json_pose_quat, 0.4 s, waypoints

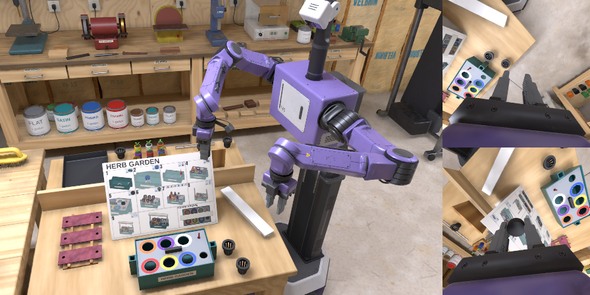R 533 60 324, 0 0 -100, 56 83 0, 34. L 428 387 313, 0 0 -100, -39 92 0, 30. Base. Camera 968 1080 1152, -36 -73 -59, -91 41 4
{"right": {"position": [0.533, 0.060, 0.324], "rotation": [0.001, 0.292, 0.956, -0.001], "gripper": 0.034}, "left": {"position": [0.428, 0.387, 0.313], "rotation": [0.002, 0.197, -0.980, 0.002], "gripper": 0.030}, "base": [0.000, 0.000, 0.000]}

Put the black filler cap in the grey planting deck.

{"right": {"position": [0.535, 0.057, 0.324], "rotation": [0.000, 0.292, 0.956, 0.000], "gripper": 0.024}, "left": {"position": [0.430, 0.384, 0.313], "rotation": [0.001, 0.195, -0.981, 0.001]}, "base": [0.018, 0.001, 0.053]}
